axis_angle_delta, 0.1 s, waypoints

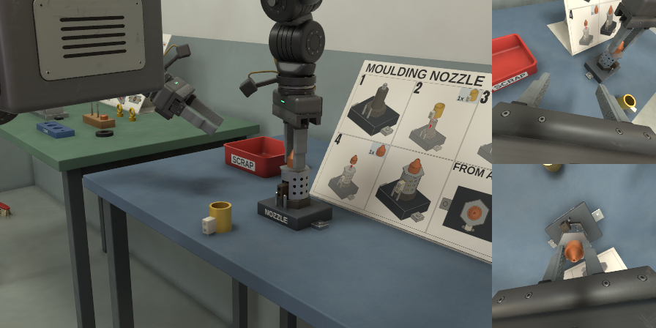R 525 -58 112, 0 0 -100, 50 86 0, 29. L 523 144 148, 46 -67 -58, -82 -57 0, 78. Base. Camera -269 -645 395, 72 64 -28, 66 -75 -1

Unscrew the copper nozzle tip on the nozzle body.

right position: 0.2 0.1 -0.1; rotation: 0.00 0.00 1.00 44.0; gripper: 0.0
left position: 0.1 0.0 0.0; rotation: -0.65 -0.54 -0.54 0.4
base: 0.1 0.0 0.0
